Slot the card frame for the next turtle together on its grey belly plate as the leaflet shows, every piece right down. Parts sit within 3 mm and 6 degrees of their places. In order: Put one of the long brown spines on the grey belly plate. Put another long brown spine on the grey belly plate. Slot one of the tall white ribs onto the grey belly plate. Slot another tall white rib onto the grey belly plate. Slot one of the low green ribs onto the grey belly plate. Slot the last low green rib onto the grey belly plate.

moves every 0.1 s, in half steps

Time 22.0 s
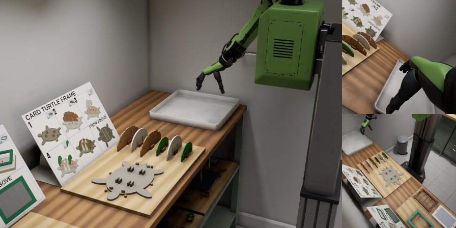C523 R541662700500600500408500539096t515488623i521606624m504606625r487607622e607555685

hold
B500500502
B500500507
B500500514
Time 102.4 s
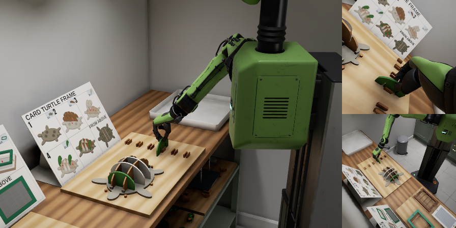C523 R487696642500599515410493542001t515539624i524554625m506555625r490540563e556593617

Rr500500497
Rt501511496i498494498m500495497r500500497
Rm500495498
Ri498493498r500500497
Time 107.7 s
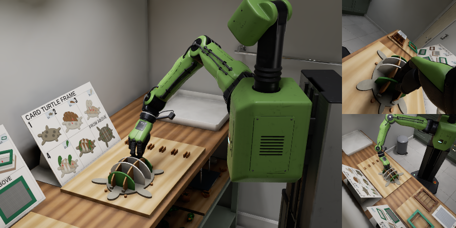C523 R466694600487599497454492411000t515539624i524553626m506555625r490543556e528595614

hold
hold
hold
Rt501509497m500496498
R502502501t501504499i500498499m500498499
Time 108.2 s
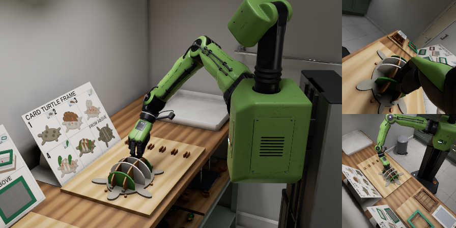C523 R466694600487599498454492411001t514539624i524553626m506555625r490543556e528595614

Rt500499500i500501500m500501500
Rt500498500i500502500m500502500
Rt500497500i500503500m500503500
Rt500496500i500504500m500504500
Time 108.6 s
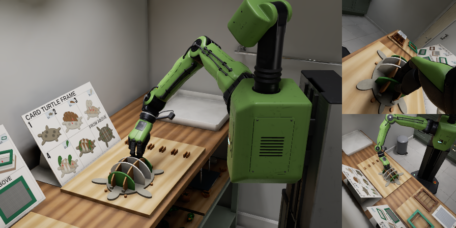C523 R466694600487599498454492411005t514536624i524555626m506557625r490543556e528595614

Rt500495500i500506500m500504500r500499504
R500500500t500497500r500497506
Rr500498508
R500490500t501500500e502490501
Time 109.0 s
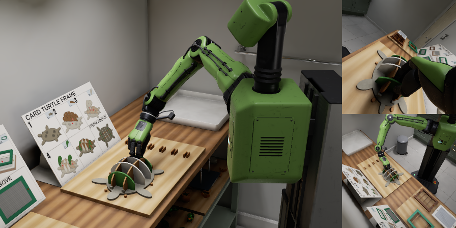C523 R466694600487599498454492411013t514532624i524561626m506561625r490540561e528595614

R500474500r500500504e502474501
R501458498e500462500
R501452498r500500502e500454500
R501456498e500456500
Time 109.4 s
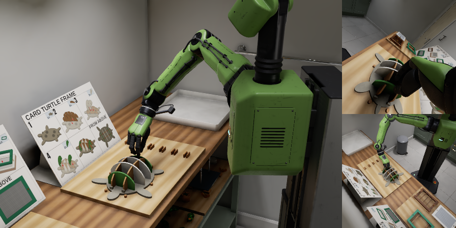C523 R466687600487599497454492411014t515532624i524561626m506561625r490540565e528588614

R501470498e500468500
hold
hold
hold
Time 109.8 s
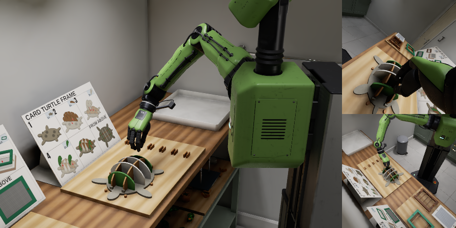C523 R467683600487599498454492411014t515532624i524561626m506561625r490540566e528584615

hold
R499492504497500497500t500498500i500501500m500502501
R501484508495498493500t500490500i500510500m500511501
R501476514492498488500t500482500i500518500m500519500
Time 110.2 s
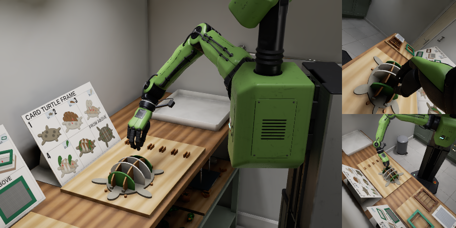C523 R466682601489599496454491411019t515530624i524563626m506564626r490540566e527583614

R504470517490498487500t500478500i500522500m500522500
R504466520489498485500
R507462519490498484500
R507462516490498484500
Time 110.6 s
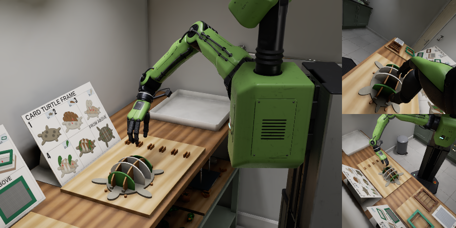C523 R468675605500599488455489411061t515509624i524585626m507585626r490540566e524581613

R505466512492498485500
R505472510493498489500
R505480507496498492500
R502488504498500496500
